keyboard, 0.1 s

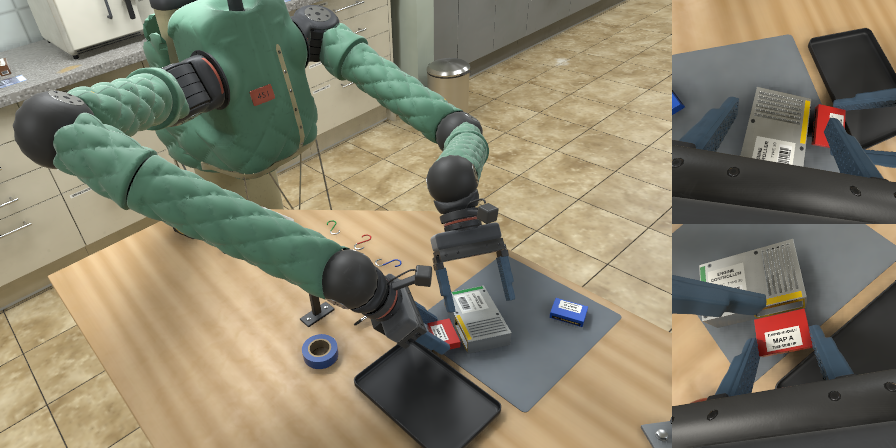R 89 716 642, 63 76 12, 17 1 -98, 54. L 169 678 674, 12 72 -69, -98 -1 -17, 93. Camera 749, -7 59 80, 99 11 0

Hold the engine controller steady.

R> x13
